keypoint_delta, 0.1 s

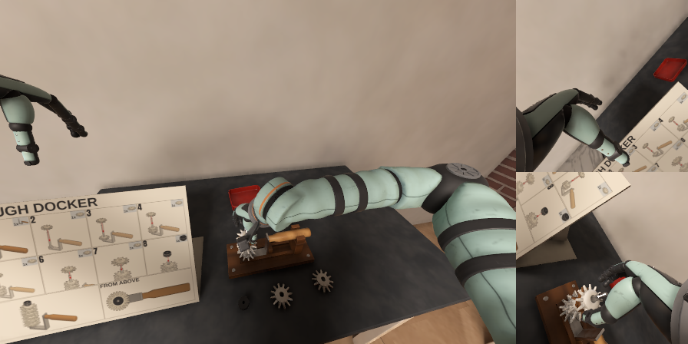R -22 391 281, 0 100 -1, -58 1 81, 54, tips 13 6 104, 20 72 105, 6 73 105. L -328 135 261, 0 100 0, 14 0 -99, 81, tips 13 10 103, 18 -89 104, 3 -90 105. Base. Camera 531, 2 58 82, 100 -3 0

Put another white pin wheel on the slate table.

R500511500503499497498499504t500500500i500501500m500501500 L500500500500500501500500501 B500500500
